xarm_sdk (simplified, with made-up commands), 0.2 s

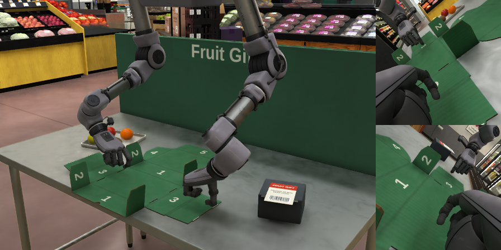R 233 -89 831, 0 11 -99, -2 99 11, 25, tips 15 18 108, 23 74 110, 5 43 74, -11 40 66, -27 37 60. L 216 274 824, 1 -11 -99, -9 99 -11, 25, tips 15 -19 108, 23 -74 109, 5 -44 74, -11 -40 66, -27 -37 60. Base. Camera 1047 1014 1423, -69 -65 -31, -68 73 -2
right.set_servo_cartesian([233.5, -88.7, 831.5, 173.6, -0.1, -179.0])
right.set_gripper_position(224)
right.move_thumb(15.3, 18.4, 108.4)
right.move_index(23.4, 74.2, 109.8)
right.move_middle(5.0, 43.4, 74.3)
right.move_ring(-11.3, 40.0, 66.3)
right.move_little(-27.0, 37.5, 59.8)
left.set_servo_cartesian([215.5, 273.9, 823.6, -173.9, 0.0, -175.1])
left.set_gripper_position(223)
left.move_thumb(15.5, -18.8, 108.3)
left.move_index(23.4, -74.4, 109.4)
left.move_middle(5.0, -43.5, 74.3)
left.move_ring(-11.3, -39.9, 66.3)
left.move_little(-27.0, -37.5, 59.8)
base.move(0.0, 0.0, 0.0)

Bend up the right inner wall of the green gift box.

right.set_servo_cartesian([233.5, -88.8, 825.5, 174.2, -0.2, -179.0])
right.move_thumb(15.4, 18.5, 108.4)
right.move_index(23.2, 74.3, 109.8)
right.move_middle(5.0, 42.8, 74.1)
right.move_ring(-11.3, 40.0, 66.4)
left.set_servo_cartesian([214.2, 283.0, 822.6, -174.0, 0.0, -175.1])
left.set_gripper_position(229)
left.move_thumb(15.0, -18.8, 108.2)
left.move_index(23.2, -74.5, 109.4)
left.move_middle(5.0, -43.5, 73.6)
left.move_ring(-11.3, -40.2, 66.6)
left.move_little(-27.0, -37.5, 59.0)
base.move(0.0, 0.2, 0.0)
